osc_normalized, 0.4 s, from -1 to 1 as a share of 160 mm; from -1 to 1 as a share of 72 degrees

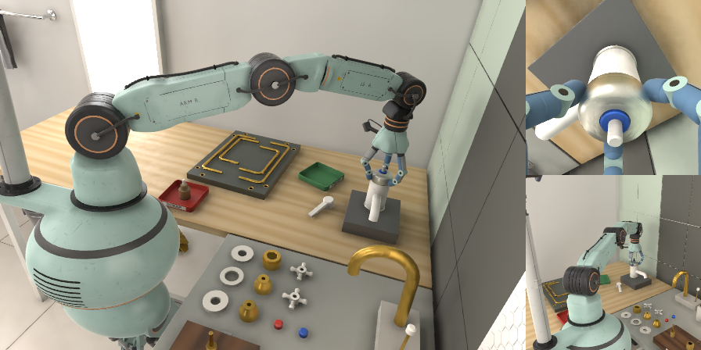R 332 -616 149, -1 2 -100, 35 -94 -2, 52, tips 0 -33 146, 31 18 146, -29 17 146. Base. Camera -609 -526 696, 81 22 -54, 29 -96 4

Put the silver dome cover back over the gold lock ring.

[-0.002, -0.001, 0.006, -0.001, 0.000, 0.021, 0.19, 0.000, -0.113, 0.031, 0.136, 0.082, 0.046, -0.141, 0.083, 0.048, 0.000, 0.000, 0.000]
